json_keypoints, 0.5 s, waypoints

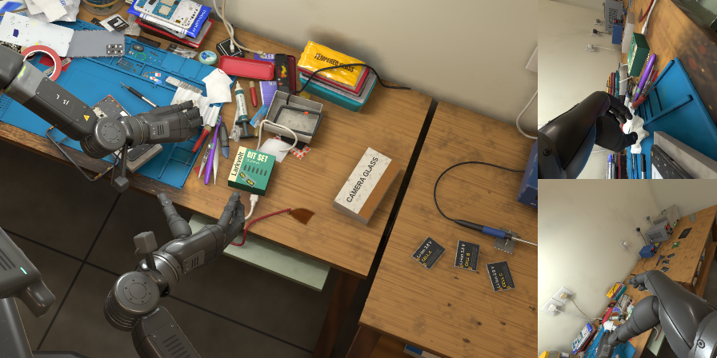R 454 85 373, 31 89 -33, 93 -36 -8, 96, tips 15 -12 123, 21 106 124, 4 106 125, -13 107 122, -28 104 102. L 536 418 39, 45 54 -71, -87 46 -19, 24, tips 15 -27 125, 21 -66 125, 4 -66 125, -12 -67 122, -28 -69 109. Camera 253 -502 1685, 22 40 -89, 92 -40 5
{"right": {"points": [416.7, -21.8, 412.4, 400.2, 105.9, 377.8, 508.3, 64.7, 368.7], "thumb": [14.9, -12.0, 123.1], "index": [21.1, 105.6, 124.2], "middle": [3.9, 106.3, 125.3], "ring": [-12.6, 106.7, 121.6], "little": [-28.2, 104.3, 102.2]}, "left": {"points": [482.1, 352.7, 124.0, 516.8, 428.1, 34.6, 554.8, 407.9, 43.1], "thumb": [15.0, -27.3, 124.7], "index": [20.9, -66.1, 125.1], "middle": [4.1, -66.5, 125.0], "ring": [-12.4, -67.2, 121.6], "little": [-27.7, -68.7, 109.3]}}

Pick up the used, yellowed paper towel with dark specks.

{"right": {"points": [416.3, -22.1, 412.4, 399.9, 105.6, 377.9, 507.9, 64.4, 368.9]}, "left": {"points": [485.0, 353.8, 99.1, 519.7, 429.2, 9.7, 557.7, 409.0, 18.2], "thumb": [15.1, -27.0, 124.8], "index": [20.9, -65.8, 125.4], "middle": [4.1, -66.6, 125.0], "ring": [-12.5, -67.1, 121.7], "little": [-27.6, -68.5, 109.3]}}
